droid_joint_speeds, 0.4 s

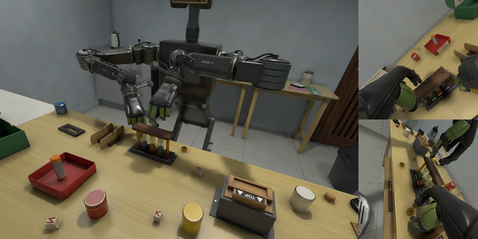R joints 79 58 -96 137 53 -53 38, 347 -106 51, 0 0 -100, 63 77 0, 36, tips 15 21 125, 24 72 126, 6 72 125, -10 40 66, -22 39 60. L joints 97 28 -90 125 61 -88 90, 411 25 156, -2 0 -100, -99 14 2, 36, tips 15 -21 124, 23 -72 125, 6 -73 125, -10 -40 66, -21 -39 59. Torso joints 362. Base. Camera 912 278 466, -83 -29 -48, -37 93 7

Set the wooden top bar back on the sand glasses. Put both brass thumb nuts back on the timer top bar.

[0.00, 0.01, 0.00, 0.00, 0.01, 0.01, -0.01, 0.63, 0.000, 0.000, 0.000, 0.000, 0.000, 0.000, 0.000, 0.000, 0.000, 0.000, 0.000, 0.000, 0.000, 0.000, 0.000, 0.01, 0.81, 0.06, 0.54, 0.17, 0.49, -0.81, 0.75, 0.000, -0.015, -0.002, 0.000, 0.010, -0.002, 0.000, 0.007, -0.002, 0.000, 0.000, -0.002, 0.000, 0.000, -0.003, 0.000, 0.000, 0.000, 0.000]
